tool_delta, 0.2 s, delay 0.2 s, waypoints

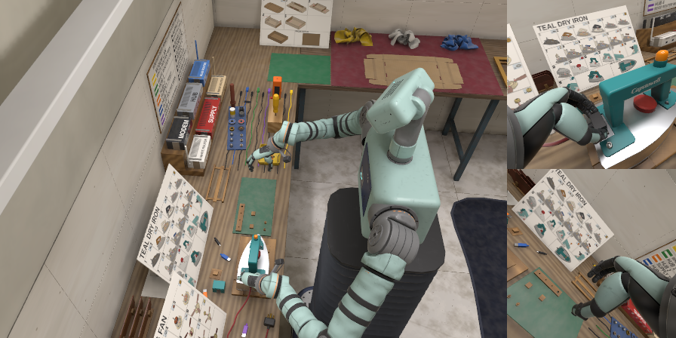R 10 1218 1113, 0 100 0, -100 0 9, 52, tips 13 7 105, 20 72 105, 5 72 106. L -26 1397 761, 7 85 52, 99 -1 -12, 29, tips 13 -17 105, 19 -59 106, 5 -60 106. Base. Camera 1487, -1 74 67, 100 1 0

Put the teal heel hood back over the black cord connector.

R500500500500500500500t500500500i500500500m500499500 L505499477501501500529t500515500i500484500m500484500 B500501500
